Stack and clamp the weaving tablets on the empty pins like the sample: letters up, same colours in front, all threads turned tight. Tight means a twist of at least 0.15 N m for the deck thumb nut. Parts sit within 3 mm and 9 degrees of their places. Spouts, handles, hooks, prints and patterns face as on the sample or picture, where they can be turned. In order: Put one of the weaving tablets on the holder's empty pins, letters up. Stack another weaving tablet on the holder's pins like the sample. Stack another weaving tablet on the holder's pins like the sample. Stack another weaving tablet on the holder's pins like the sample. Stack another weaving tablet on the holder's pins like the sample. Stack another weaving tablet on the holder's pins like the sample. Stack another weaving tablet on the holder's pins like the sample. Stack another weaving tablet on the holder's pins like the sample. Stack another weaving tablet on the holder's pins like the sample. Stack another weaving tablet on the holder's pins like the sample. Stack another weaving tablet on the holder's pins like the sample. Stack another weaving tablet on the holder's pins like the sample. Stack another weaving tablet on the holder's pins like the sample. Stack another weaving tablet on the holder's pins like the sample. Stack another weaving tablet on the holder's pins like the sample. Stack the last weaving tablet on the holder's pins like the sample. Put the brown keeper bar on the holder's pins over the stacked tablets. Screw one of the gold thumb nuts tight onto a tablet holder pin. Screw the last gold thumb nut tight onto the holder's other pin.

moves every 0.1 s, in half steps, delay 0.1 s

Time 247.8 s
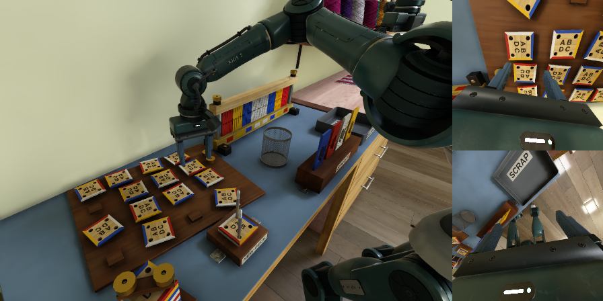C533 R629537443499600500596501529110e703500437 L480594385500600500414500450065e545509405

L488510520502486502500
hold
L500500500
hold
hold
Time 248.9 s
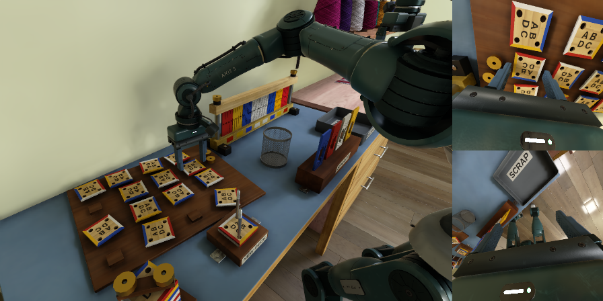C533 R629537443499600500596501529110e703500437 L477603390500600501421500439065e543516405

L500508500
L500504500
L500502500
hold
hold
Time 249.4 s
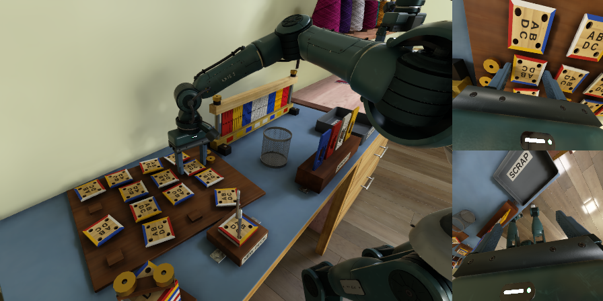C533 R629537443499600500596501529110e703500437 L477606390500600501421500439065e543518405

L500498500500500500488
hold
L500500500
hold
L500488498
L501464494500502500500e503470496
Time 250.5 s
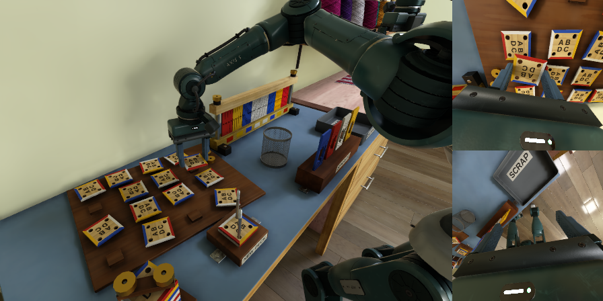C533 R629537443499600500596501529110e703500437 L480593380499600501410500457058e544507404

L530456410498554500500e489444473
L531454408498554500500e487446471
L531454408498554500500e484448466
L530460410500554498500e481450462
L531466406498556498500e474452454
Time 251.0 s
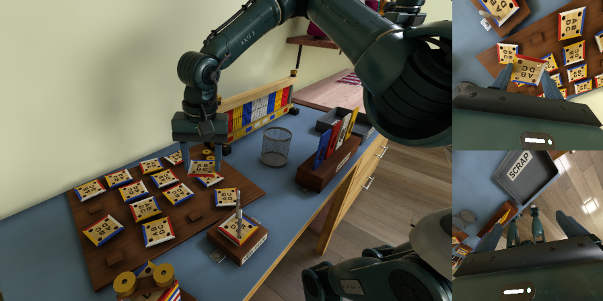C533 R629537443499600500596501529110e703500437 L489580355499600501400499507058e542492396

L534476403498558500500
L532490402498560500500
L530502410498554500500
L524510429498542500500
L515510456498528500500e476482458
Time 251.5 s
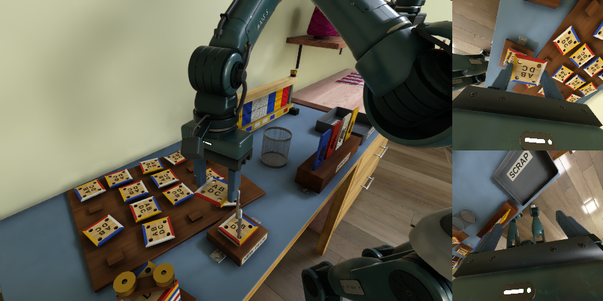C533 R629537443499600500596501529110e703500437 L497575329499600501417499556058e532480381

L506504479500514500500e489490475
L501500494500506500500e497498493
hold
hold
hold
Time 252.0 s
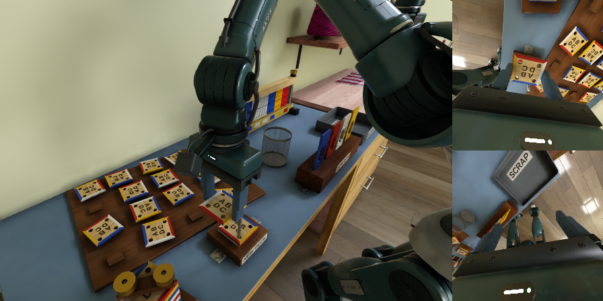C533 R629537443499600500596501529110e703500437 L500577323499600501426499568058e529478375

L513502515
L528502532
L535504540
L533508537502502498500
L522508525
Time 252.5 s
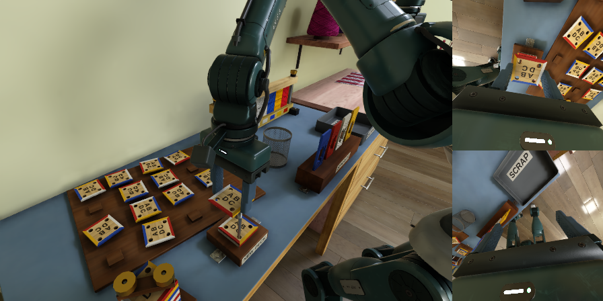C533 R629537443499600500596501529110e703500437 L505577328499600500426499567058e534477380

L510508512
L504510503
L502514500
L500518500
L500522500
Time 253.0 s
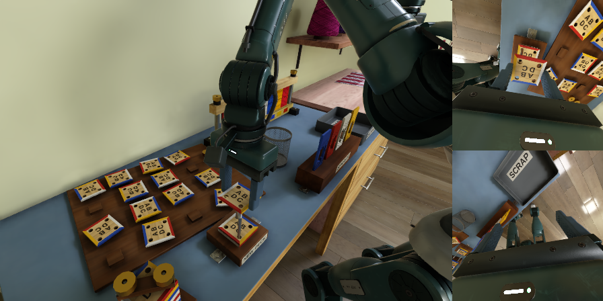C533 R629537443499600500596501529110e703500437 L508580332500600502427499568058e536477381

L500526500e480502486
L500530500
L500542500
L500552500
L500556500
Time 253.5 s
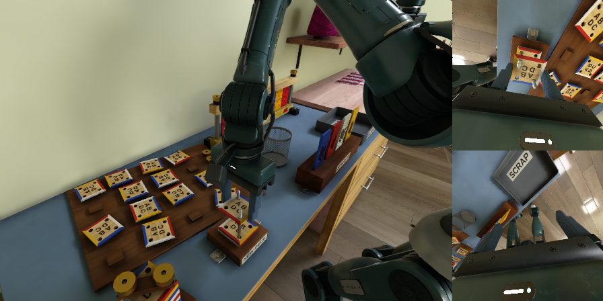C533 R629537443499600500596501529110e703500437 L508589332500600502427499568058e529479378

L500554500
L500536500
L500518500
hold
hold
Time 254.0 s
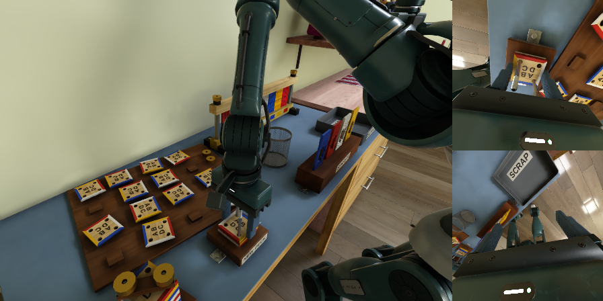C533 R629537443499600500596501529110e703500437 L508600332500600501427499568058e520485374

hold
L500502500500500500510
L500502500500500500507
hold
hold
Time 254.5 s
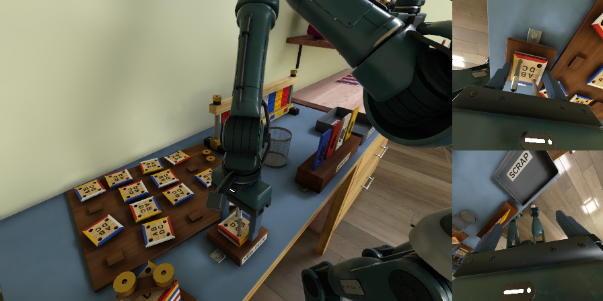C533 R629537443499600500596501529110e703500437 L508600332500600501427499568065e520485374

L500494500
L500472500
L500448500
L500426500
L497412504
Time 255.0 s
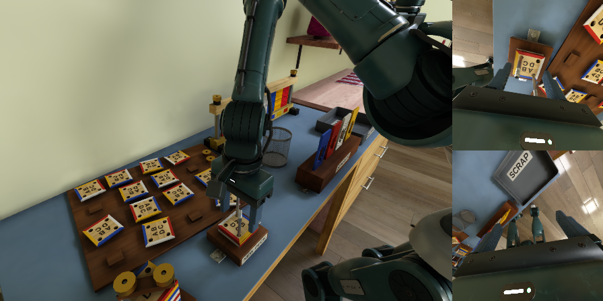C533 R629537443499600500596501529110e703500437 L508592332500600501427499568065e525482376

L485418513e567474532
L468434526500502500500e553488529
L444462544500504500500e529508528
L430492555500504500500e503524525
L427516559500506500500e485532522
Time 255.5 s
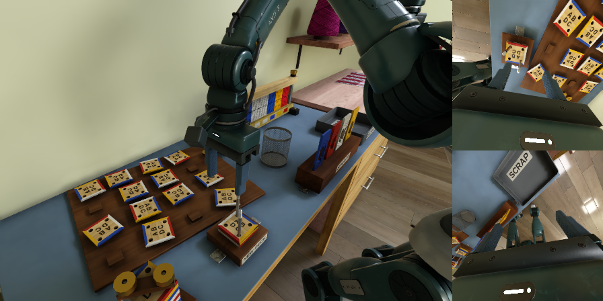C533 R629537443499600500596501529110e703500437 L499575339500600501428499569065e540478384

L429532557e475536515
L435546552500504500500
L440558547500504500500
L442564546502504502500
L444564544502504502500
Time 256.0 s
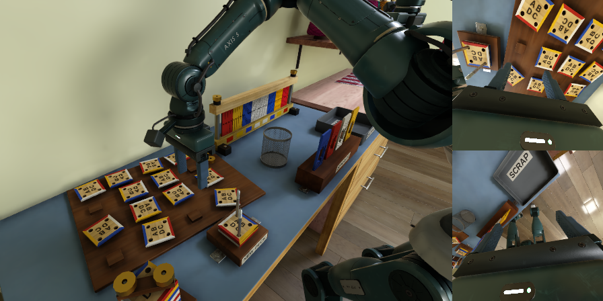C533 R629537443499600500596501529110e703500437 L481587354501600501431500572065e533489389

L454554538
L464538527500502502500e478530498
L479520514e487514495
L493508507
hold
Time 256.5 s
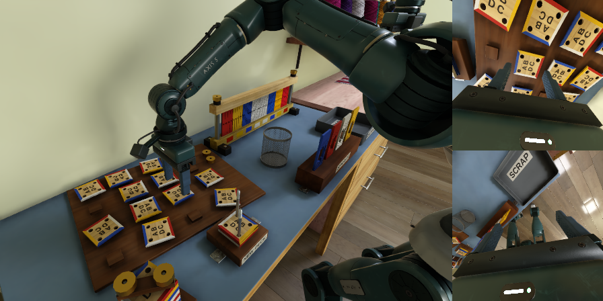C533 R629537443499600500596501529110e703500437 L471598361500600501433499574065e526500390

L500500500
hold
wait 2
L500514500500502500500
L500528500
L500532500500502500500
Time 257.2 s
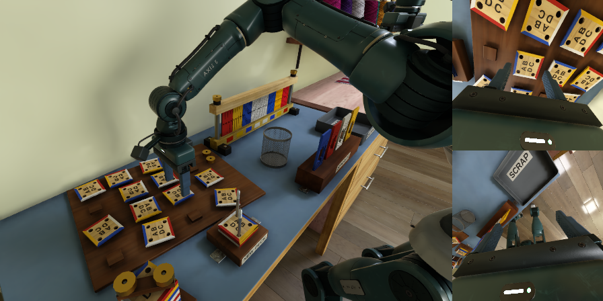C533 R629537443499600500596501529110e703500437 L471600361500600501433499574065e525501390

L500526500
L500518500
L500510500
hold
hold
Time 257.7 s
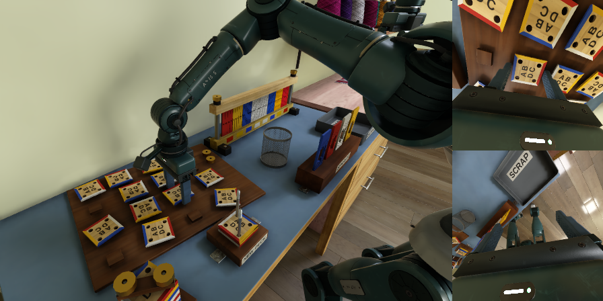C533 R629537443499600500596501529110e703500437 L471605361500600501434499575065e523504390

L500500500
hold
L500500500500500500488
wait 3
L500496500
L502474498
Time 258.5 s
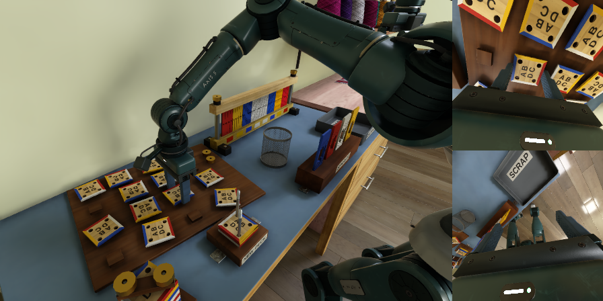C533 R629537443499600500596501529110e703500437 L471605361499600501434499575058e523504390

L506452491500500500490
L523440468500498500500e516452491
L542440445500494500500e517442485
L550440433500494500500e518444481
L553442429498494498500e518450481
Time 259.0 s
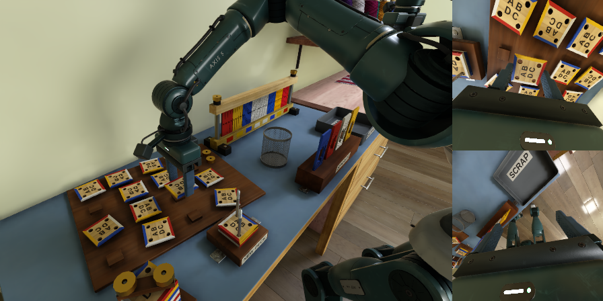C533 R629537443499600500596501529110e703500437 L476593355499600501432498573058e527494388

L553444427498494498500
L554444425500494500500
L556452423500494500500
L556466423498494498500e502468470
L550486433498494498500
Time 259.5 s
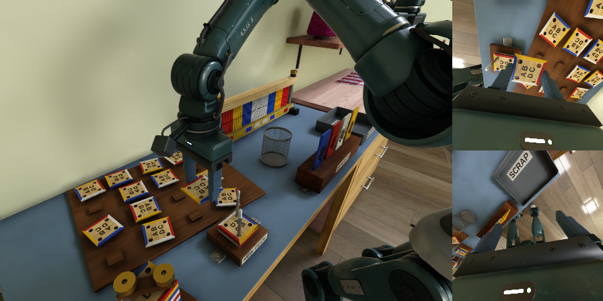C533 R629537443499600500596501529110e703500437 L491578334499600501428498569058e531481382

L536504450
L520508471
L509504487
hold
hold
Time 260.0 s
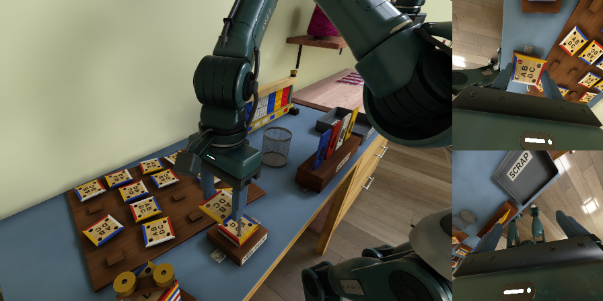C533 R629537443499600500596501529110e703500437 L500577322499600501426499568058e529478376

hold
L513502515
L528504532
L535504540500500502500
L533506537
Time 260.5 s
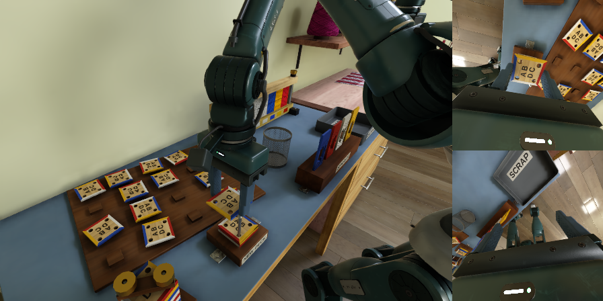C533 R629537443499600500596501529110e703500437 L504577327499600500426499568058e532478378

L524508525
L510508512500502500500
L504510503
L500514500
L500518500e486498489
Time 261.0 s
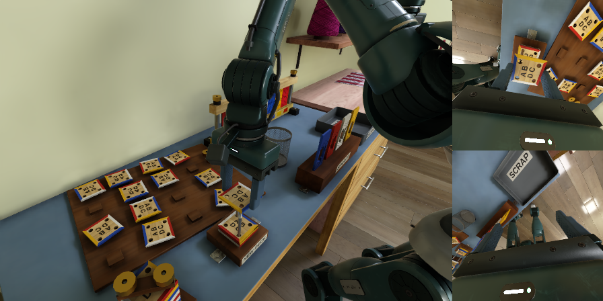C533 R629537443499600500596501529110e703500437 L508580331499600500427499568058e537477382

L500520500
L500526500
L500532500
L500542500
L500548500
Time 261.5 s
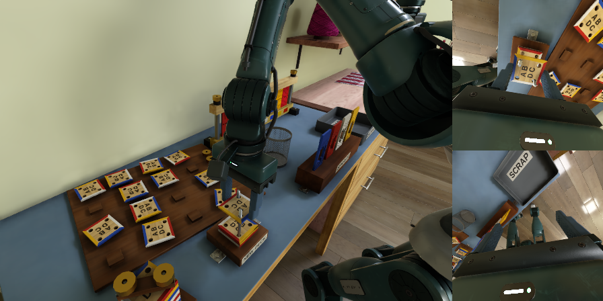C533 R629537443499600500596501529110e703500437 L508587332499600500427499568058e532478379

L500552500
L500550500
L500534500
L500516500
hold
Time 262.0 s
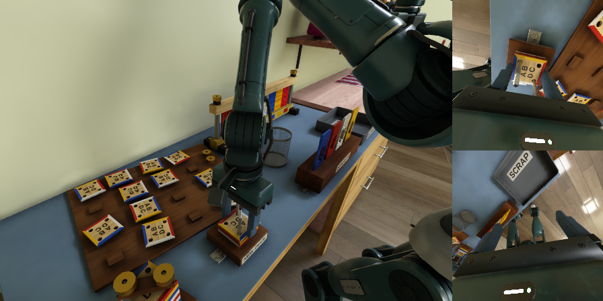C533 R629537443499600500596501529110e703500437 L508599331498600500427499568058e522484375

L500502500
hold
hold
L500502500500500500510
L500502500500500500507
hold
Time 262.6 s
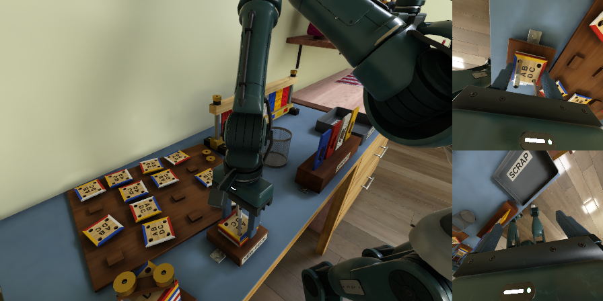C533 R629537443499600500596501529110e703500437 L508599331499600500427499568062e521485375

hold
L498484502
L498456502
L500426500
L502404500e576458527
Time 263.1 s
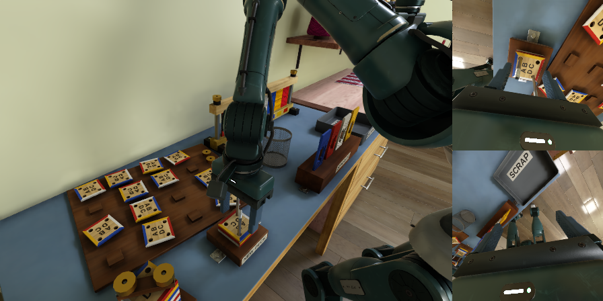C533 R629537443499600500596501529110e703500437 L508593331499600501427499568065e525482376

L482412500500498500500e561472522
L447438502500496500500e522498515
L416472500500496498500e479520504
L400498500500496498500e451532492
L398518502500494500500e442538486
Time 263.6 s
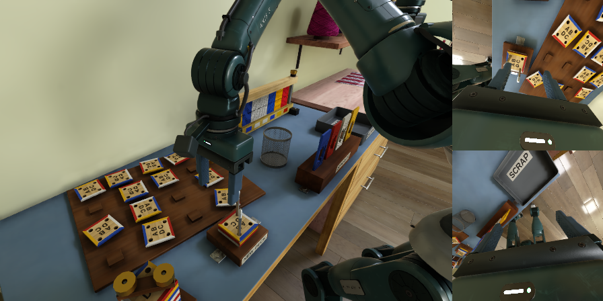C533 R629537443499600500596501529110e703500437 L494576332499600501425499566065e534478381

L400532502e437544479
L400540500500496500500e437550477
L400542500500494500500e440554474
L400542502502494502500
L400542502502496502500
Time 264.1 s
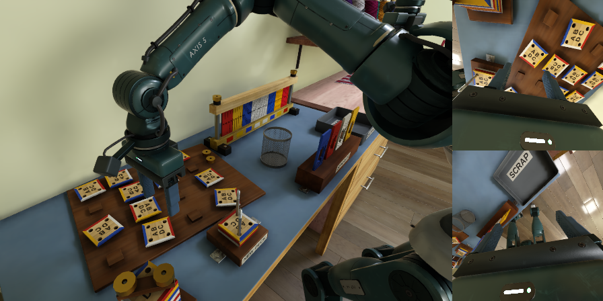C533 R629537443499600500596501529110e703500437 L467585332500600500422500563065e517492376

L400542502500496502500
L400542502500494502500e450566455
L408538502
L424530501502496502500
L449520502
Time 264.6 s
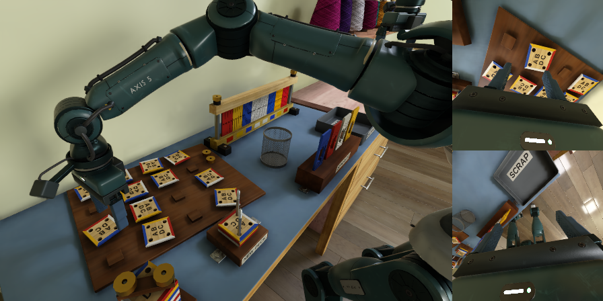C533 R629537443499600500596501529110e703500437 L441596332500600500420500559065e503510365

L473510501
L492504500
L498502502
hold
hold
hold
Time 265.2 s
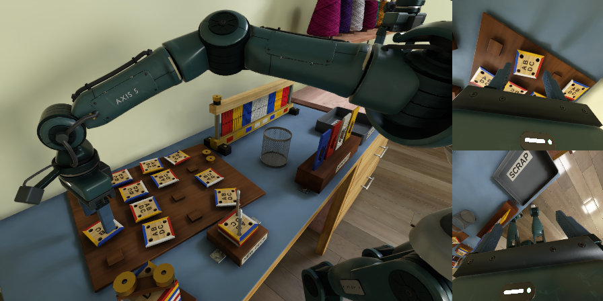C533 R629537443499600500596501529110e703500437 L436598333499600501419499559065e500516360

L500514500
L500528500500502500500
L498532500
L498526500
L500518500
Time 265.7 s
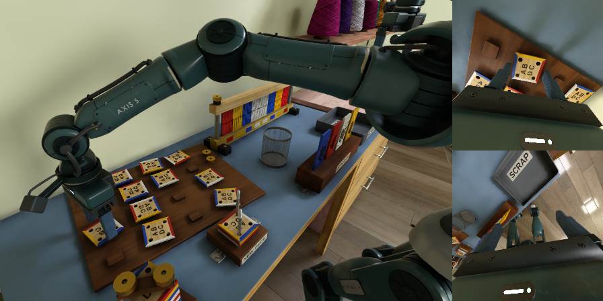C533 R629537443499600500596501529110e703500437 L436604333500600501419499559065e500519359

L500510500
hold
hold
hold
L502500502500500498488
hold
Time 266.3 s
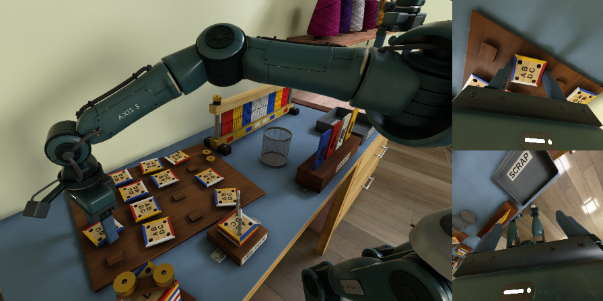C533 R629537443499600500596501529110e703500437 L436605333500600501419499559065e499521359

L500500500500500500500
hold
L500488498500500500491e502486498
L502466498e505472503
L521454496e515456519
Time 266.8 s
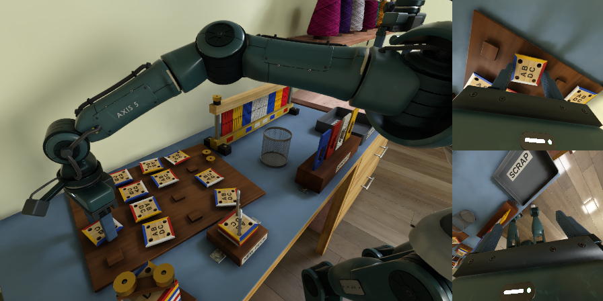C533 R629537443499600500596501529110e703500437 L436604333500600501419499559058e499520359

L550454494500502500500e524442535
L571456490500504500500e533434541
L584458486500504500500e537434540
L587462485498504500500e540436534
L589462485498504498500
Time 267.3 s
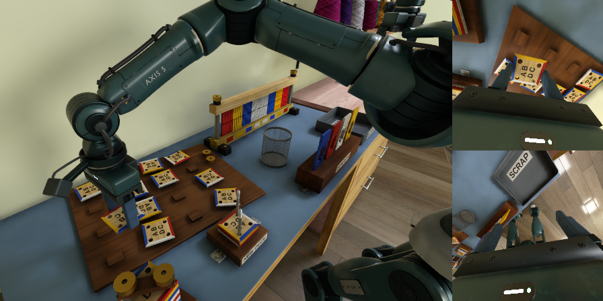C533 R629537443499600500596501529110e703500437 L452591330499600501421498561058e506504367

L591462485500504498500
L591462485500504498500
L589462485498504498500
L588464487498504498500e546452515
L588466487500504498500
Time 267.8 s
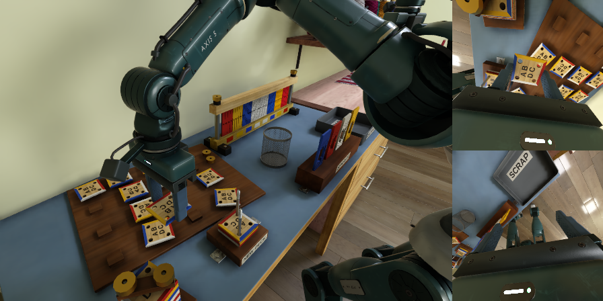C533 R629537443499600500596501529110e703500437 L477581326499600501423499564058e518489374

L591472485500506498500
L582484486
L563500490
L542508494500502500500
L519506496
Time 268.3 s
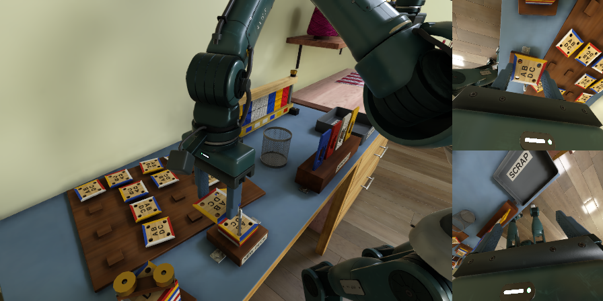C533 R629537443499600500596501529110e703500437 L498576323499600501425499566058e528479376

hold
L500502500498500498500
hold
L500500500500500500500
hold
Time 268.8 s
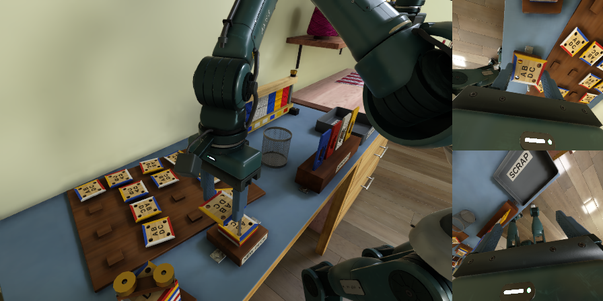C533 R629537443499600500596501529110e703500437 L500577322500600500426500567058e529479376

hold
L513502515e515492507
L528504532500502500500e531488518
L535504540
L535506538500502500500
